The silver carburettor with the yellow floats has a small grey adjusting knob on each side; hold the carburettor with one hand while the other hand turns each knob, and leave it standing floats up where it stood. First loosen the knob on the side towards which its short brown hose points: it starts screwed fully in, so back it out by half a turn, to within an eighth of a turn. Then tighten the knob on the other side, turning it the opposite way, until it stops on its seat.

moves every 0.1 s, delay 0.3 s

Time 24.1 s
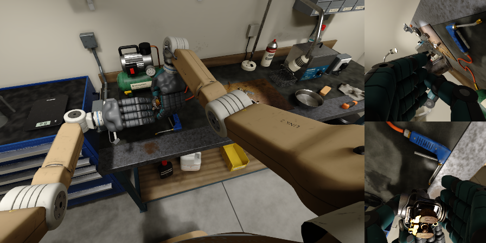C550 R476636388475595483565503424066t500449679i543541683m514541683r486541683l457541683e531580324 L460633379590518539462575554000t500512679i543494683m514494683r486494683l457494683e419603273

L519502502489498496500t500481491i500507497m500507497r500507497l500507497
L516501500479495491500t500482491
L515499500468492486500
L515499501461491483500
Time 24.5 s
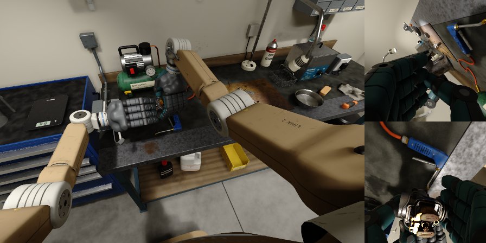C550 R479637389476596483564503424065t500450679i543541684m514541684r486541684l457541684e532580324 L464635380590518539462575554000t500511679i543494682m514494682r486494682l457494682e421603273

L516499502460491482500i500508498m500508498r500508498l500508498
L515499502460491482500t500484492
L515499502460491481500
R484488491500498503500 L515499503460491481500
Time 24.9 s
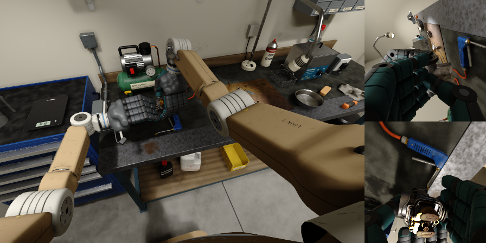C550 R480638389476596483564503423065t500450679i543541684m514541684r486541684l457541684e532580324 L464634380589517543475596514000t500509678i543495682m514495682r486495682l457495682e422606270

L515499503460491481500i500506497m500506497r500506497l500506497
L515499504460492480500
L514499504460492480500
L514500504460491480500
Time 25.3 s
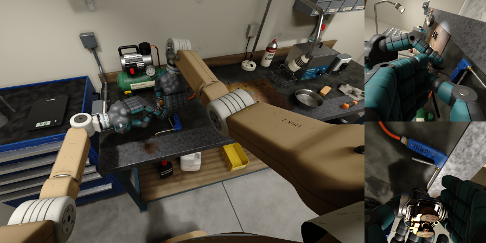C550 R480638389476596483564502423066t500450679i543541684m514541684r486541684l457541684e532579324 L465633380586518547505590458000t500510678i543496682m514496682r486496682l457496682e423609267

L514500504461491480500i500507498m500507498r500507498l500507498
L508498501471494485500
L499495498486498492500
L489493494
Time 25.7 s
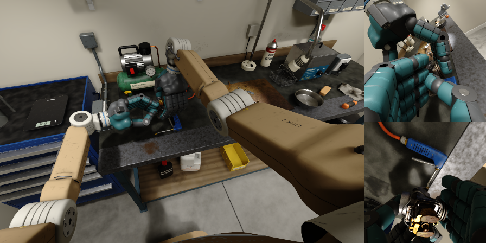C550 R480638389477596483564502423066t500450679i543541684m514541684r486542684l457541684e531579324 L464632381584522550535548420000t500510678i543496682m514496682r486496682l457496682e424610265

L480491490
L478492489505502501500i500506497m500506497r500506497l500506497
L485495491513504506500
L493497495524507511500
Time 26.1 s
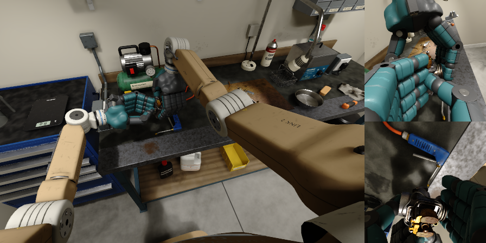C550 R477636388475595482565503424066t500450679i543541684m514541684r486541684l457541684e530579324 L461630381584524549545521413000t500510678i543496682m514496682r486496682l457496682e421609265

L496498496534510516500
L496498497540511519500
L496498497541511519500
L497498498541511520500
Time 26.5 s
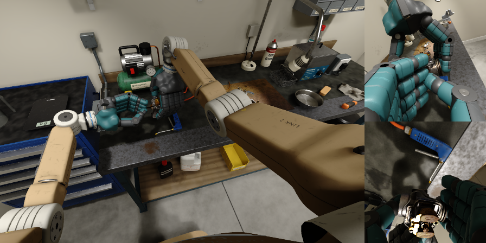C550 R475635388474595483565504424065t500450679i543541684m514541684r486541684l457541684e530579324 L455629378584522549540535415000t500510678i543496682m514496682r486496682l457496682e417609263

L498497498541511520500t500488495i500504498m500504498r500504498l500504498
L499496498541511520500t500494497i500502499m500501499r500501499l500502499
L499496498541511520500t500500499i500499500m500498500r500498500l500499500
L499496497541511520500t500503501i500499501m500497501r500497501l500499501
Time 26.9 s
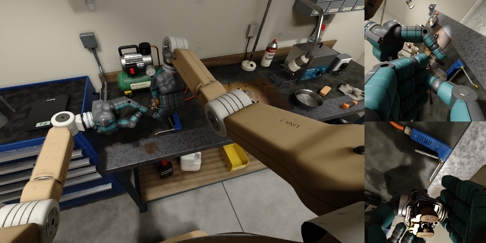C550 R475635388474595483565504424065t500450679i543541684m514541684r486541684l457541684e530579324 L452629377587518546507588453000t500510678i543496682m514496682r486496682l457496682e415607265

L500495497541511519500
L500495497536509517500
L501495497527507513500m500499500r500499500
L501496497517504508500
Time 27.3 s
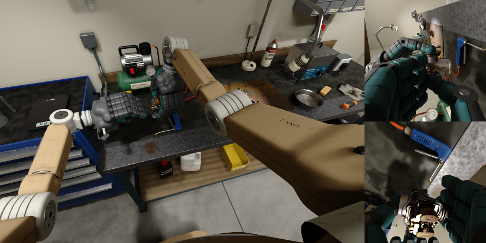C550 R475635388474595483565504424065t500450679i543541684m514541684r486541684l457541684e530579324 L451628377589517542475596513000t500511679i543494683m514494683r486494683l457494683e414604268

L501497497507502504500t500496498i500503499m500501499r500501499l500503499
Lt500488495i500506498m500505498r500505498l500506498
Lt500482491i500509496m500508496r500508496l500509496
Lt500488495i500506498m500505498r500505498l500506498
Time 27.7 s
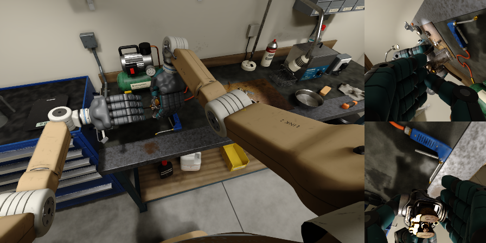C550 R475635388474595483565504424065t500450679i543541684m514541684r486541684l457541684e530579324 L451627376590518539462576553000t500512679i543493683m514493683r486493683l457493683e413603269

L507503499503501503500t500495498i500503499m500502499r500502499l500503499
L515509500507502507500t500501500i500501500m500499500r500499500l500501500
L519510502507501507500t500503501i500499500m500498500r500498500l500499500
L518507504503500504500m500498500r500498500
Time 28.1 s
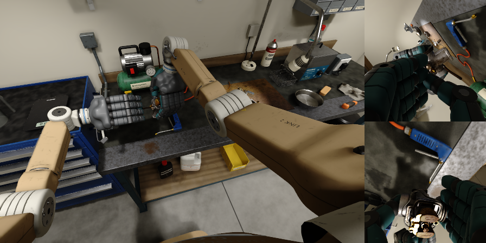C550 R475635388474595482565504424065t500450679i543541684m514541684r486541684l457541684e530579324 L451627376590519539461574554000t500509678i543495683m514495683r486495683l457495683e413603269

L516504504
L516502503500500501500
L516503502i500501500l500501500
L517504502t500496499i500502500m500501500r500501500l500502500
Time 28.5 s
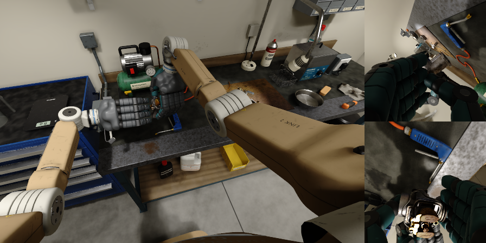C550 R475635388474595483565504424065t500450679i543541684m514541684r486541684l457541684e530579324 L457632378589523539456567560000t500512679i543493683m514493683r486493683l457493683e417604270

L520505503t500489495i500505498m500504498r500504498l500505498
L522506503t500482491i500508497m500507497r500507497l500508497
L521505503495499498500
R486489492 L518503502489497495500m500507498r500507498
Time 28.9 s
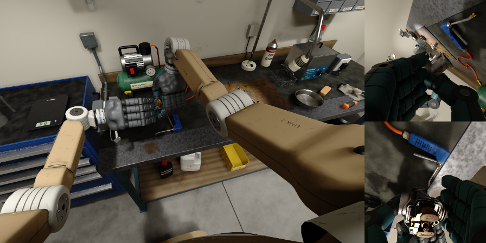C550 R478637389475595483565503424065t500450679i543541684m514541684r486541684l457541684e531579324 L462634380589524539456566560000t500511679i543494683m514494683r486494683l457494683e420604272

L516501501480494491500t500484493
L516500500469491486500
L516500500463489482500
L516499501461489481500i500508497m500508497r500508497l500508497
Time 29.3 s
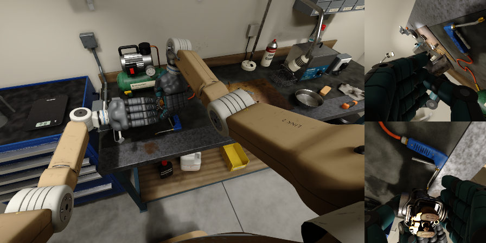C550 R480638389476596483564502424065t500450679i543541684m514541684r486541684l457541684e532580324 L464634380589523540458574552000t500510678i543495682m514495682r486495682l457495682e422604272

L516499502461489481500
L516499502461489481500
L516500502461489481500
L515499503461489480500
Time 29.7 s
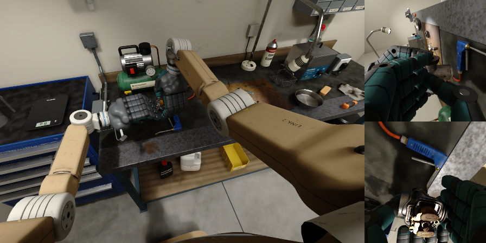C550 R480638389476596483564502424065t500450679i543541684m514541684r486541684l457541684e532579324 L465633380587521544476597501000t500509678i543495682m514495682r486495682l457495682e423607269

L515499503461489480500
L515499503461489480500
L515500504461489480500
L514500504462489479500
